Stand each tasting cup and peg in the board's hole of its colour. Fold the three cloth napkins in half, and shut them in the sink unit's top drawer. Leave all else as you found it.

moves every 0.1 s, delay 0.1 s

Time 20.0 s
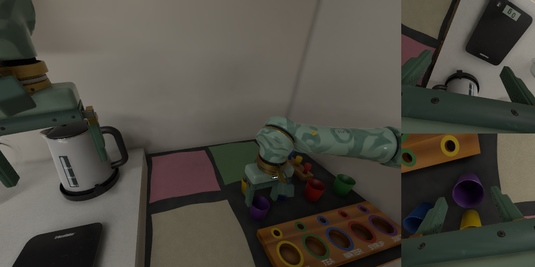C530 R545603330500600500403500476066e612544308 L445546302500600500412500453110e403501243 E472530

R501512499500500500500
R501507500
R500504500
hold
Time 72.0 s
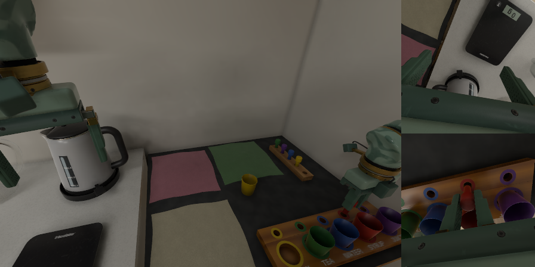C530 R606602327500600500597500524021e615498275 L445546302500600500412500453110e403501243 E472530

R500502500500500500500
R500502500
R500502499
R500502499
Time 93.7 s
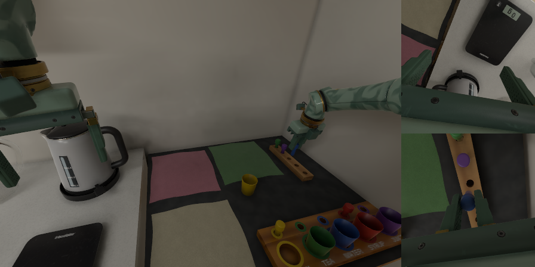C530 R593596390496598521597499524021e603520312 L445547302500600500412500453110e403501243 E472530

R494500464
R493501464499499501500
R494501464
R495501463
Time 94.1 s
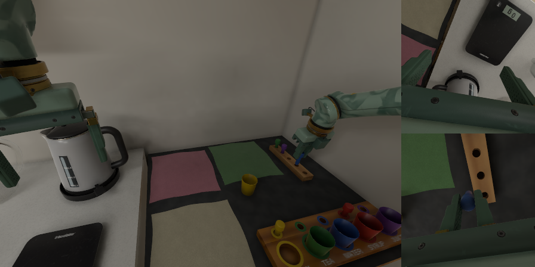C530 R591596375495598521597500524021e612515300 L445546302500600500412500453110e403501243 E472530

R495500463
R495500464
R495500464
R496500464
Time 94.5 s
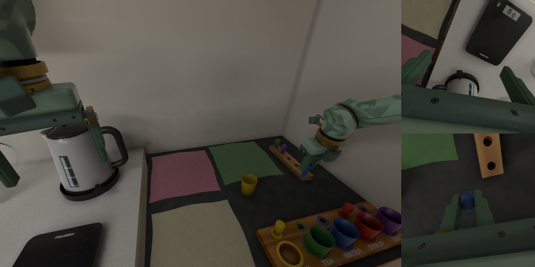C530 R589596359495598521597499524021e615508290 L445546302500600500412500453110e403501243 E472530

R496500463
R496499463
R496499464
R496500465
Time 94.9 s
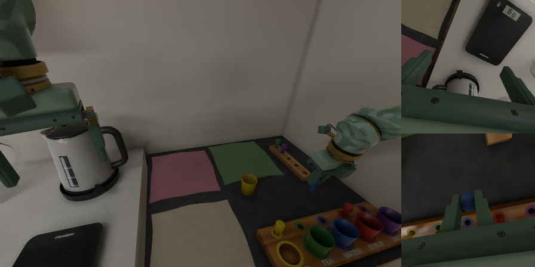C530 R588596342496598521597499524021e615500280 L445546302500600500412500453110e403501243 E472530

R496501465
R498506468500499501500
R500511472
R502511480
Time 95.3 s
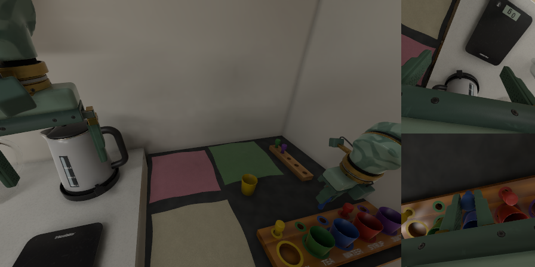C530 R587598328495598521597500524021e613494272 L445546302500600500412500453110e403501243 E472530

R502508489
R501505495
hold
hold
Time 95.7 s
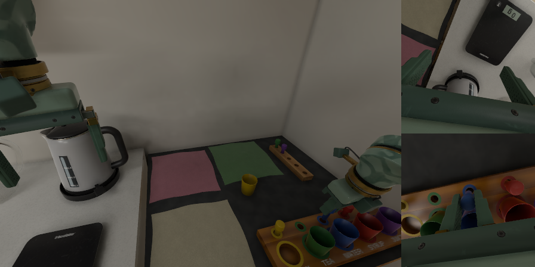C530 R588602323495598521597500524021e613493271 L445546302500600500412500453110e403501243 E472530

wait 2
R501501500
R501503500
R501503500
R501503500
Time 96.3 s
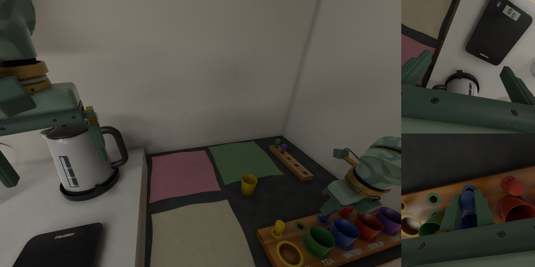C530 R588603324495598521597500524021e613494271 L445546302500600500412500453110e403501243 E472530

R500503500
R500502500
R500502500
R500502499
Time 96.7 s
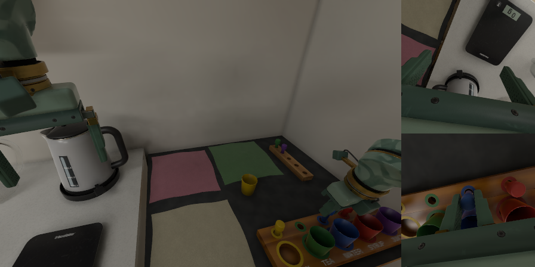C530 R588604324495598521597500524021e614495272 L445546302500600500412500453110e403501243 E472530

R500502499
R500502499
R500502500
R500501500
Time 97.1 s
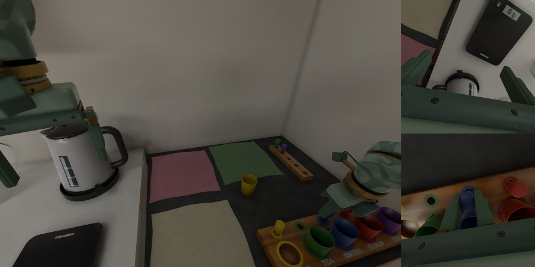C530 R588605324495598521597500524021e614495273 L445546302500600500412500453110e403501243 E472530

R500501500
R500502499
R500502499
R500502500
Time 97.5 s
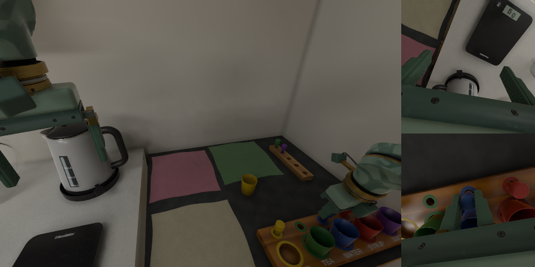C530 R588606324495598521597500524021e614496274 L445546302500600500412500453110e403501243 E472530

R500502500
hold
R500501499
R500502499
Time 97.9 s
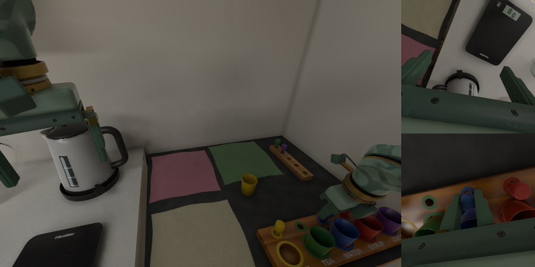C530 R588607324495598521597500524021e614496275 L445546302500600500412500453110e403501243 E472530

R500502500
R500502500
R500500500
hold
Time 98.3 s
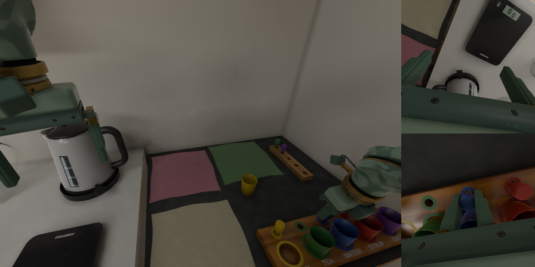C530 R588607324495598521597500524021e615497275 L445546302500600500412500453110e403501243 E472530

hold
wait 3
R500500500500500500513
hold
hold
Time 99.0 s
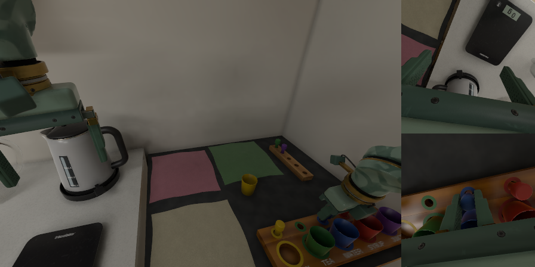C530 R588607324495598521597500524028e615497275 L445546302500600500412500453110e403501243 E472530

R501499499
hold
hold
hold
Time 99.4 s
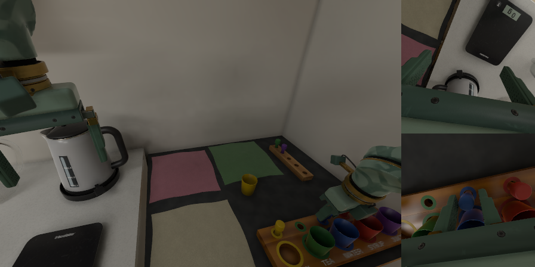C530 R588607324495598521597500524034e615497275 L445546302500600500412500453110e403501243 E472530

hold
hold
R500492500
R500483502500500500503
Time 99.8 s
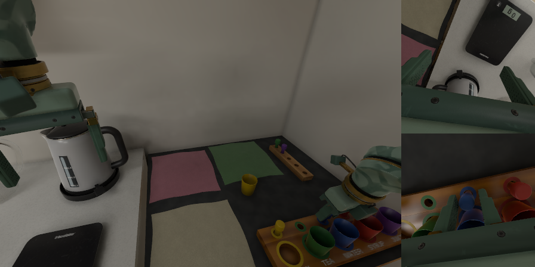C530 R588607324495598521597500524034e615497275 L445546302500600500412500453110e403501243 E472530

R500474506
R501470512
R501479523501500500500
R502492534
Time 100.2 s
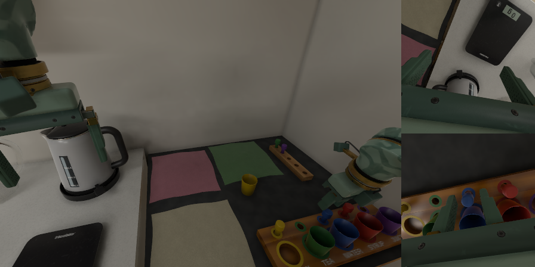C530 R588597327495598521597500524037e613492269 L445546302500600500412500453110e403501243 E472530

R503498539501500500500
R503500539
R503500538502500500500
R503499539503501500500
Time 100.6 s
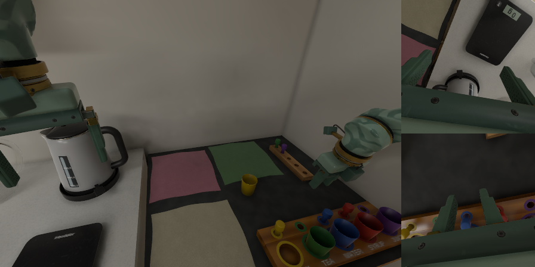C530 R589595343495597522597500524037e614498278 L445546302500600500412500453110e403501243 E472530

R503500539
R503500539502500500500
R504500539502500501500
R504500538502500500503
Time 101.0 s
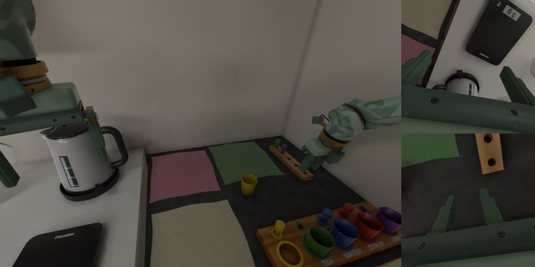C530 R590595360494597524597500524037e615506288 L445546302500600500412500453110e403501243 E472530

R504500538503500500500
R504499539
R505499539502501499500
R506500539503501499500
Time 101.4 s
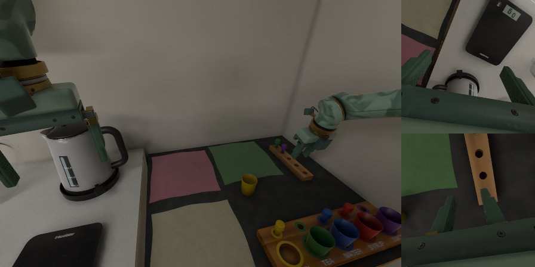C530 R591594378493596526597501525040e613515299 L445546302500600500412500453110e403501243 E472530

R505500539
R505499539503500500500
R502502536
R499506532
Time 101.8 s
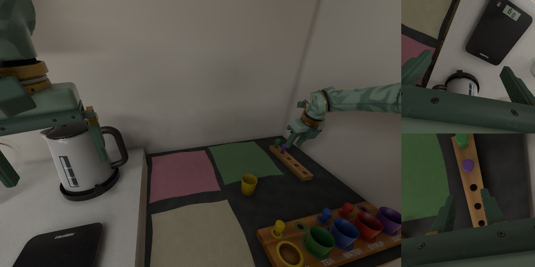C530 R592595395493596528597500524040e605521311 L445546302500600500412500453110e403501243 E472530

R498506524
R498505515
R499503507
R500501502
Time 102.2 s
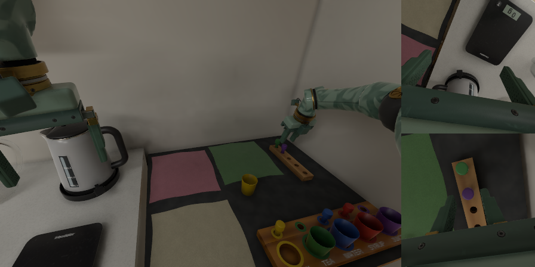C530 R590598406492595529597500525040e594527320 L445546302500600500412500453110e403501243 E472530

hold
hold
R500503499
R500506499501501499497
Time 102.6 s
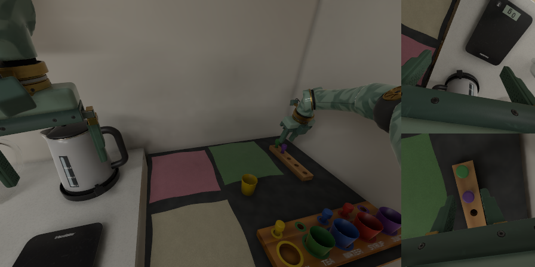C530 R590598407492595530597500525040e594527320 L445546302500600500412500453110e403501243 E472530

R499511500
R499515500
R500515500
R501514499
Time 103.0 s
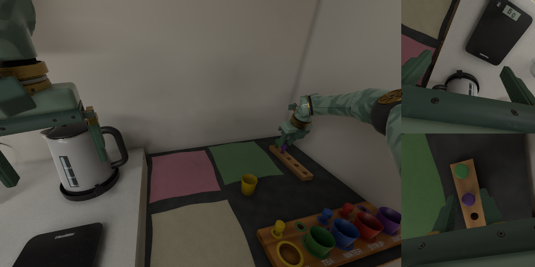C530 R590604407493595530597499524037e594529321 L445546302500600500412500453110e403501243 E472530

R500510499
R500506500
hold
R500500500
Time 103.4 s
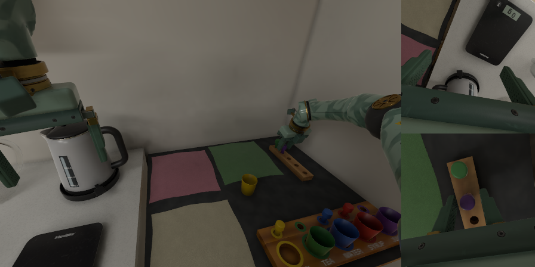C530 R590608407493595530597499524037e593532322 L445546302500600500412500453110e403501243 E472530

hold
R500499499500500500494
hold
R500500499500500500494
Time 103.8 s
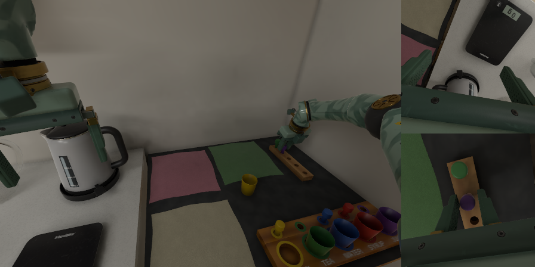C530 R590608407493595530597499524031e593532322 L445546302500600500412500453110e403501243 E472530

hold
R500499500500500500494
hold
R500499499500500500494
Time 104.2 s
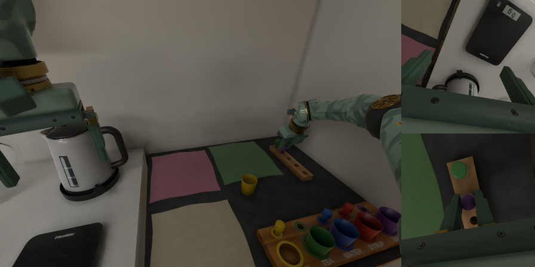C530 R590608407493595530597499524021e593532322 L445546302500600500412500453110e403501243 E472530

hold
R501499500500500500494
R500499500
hold
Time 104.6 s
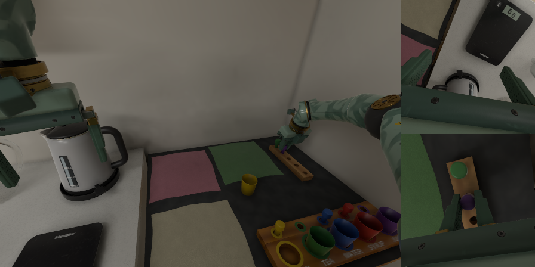C530 R590608407493595530597499524021e593532322 L445546302500600500412500453110e403501243 E472530

hold
hold
R500493499
R500485499
R501475498
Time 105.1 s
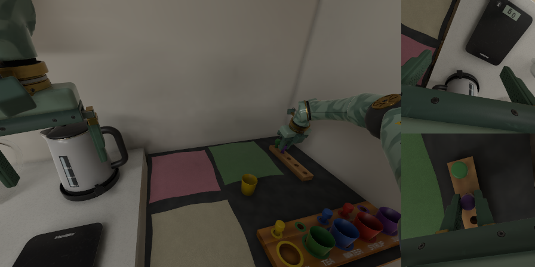C530 R590607407493595530597499524021e593531321 L445546302500600500412500453110e403501243 E472530

R503470494
R507479483
R511491472
R513498468500500501500
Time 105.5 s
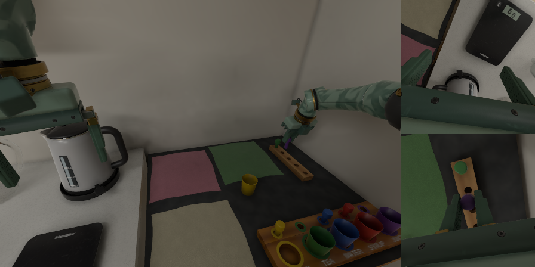C530 R593596402494595531597499524021e602523314 L445547302500600500412500453110e403501243 E472530

R514501467
R513502466e530502470
R512501467499499500500e526503471
R512501467
